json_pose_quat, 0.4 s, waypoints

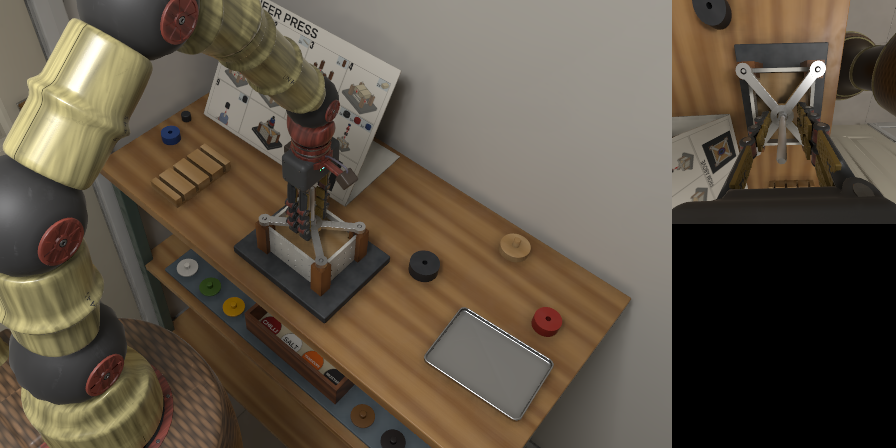R 510 70 123, 0 0 -100, -100 -4 0, 43. Base. Camera -51 -472 1081, 47 41 -78, 68 -73 3
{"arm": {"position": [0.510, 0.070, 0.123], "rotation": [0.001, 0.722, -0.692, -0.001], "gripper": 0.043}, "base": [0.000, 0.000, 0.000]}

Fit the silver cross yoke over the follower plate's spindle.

{"arm": {"position": [0.510, 0.070, 0.118], "rotation": [0.002, 0.721, -0.693, -0.004], "gripper": 0.033}, "base": [0.001, 0.000, 0.000]}
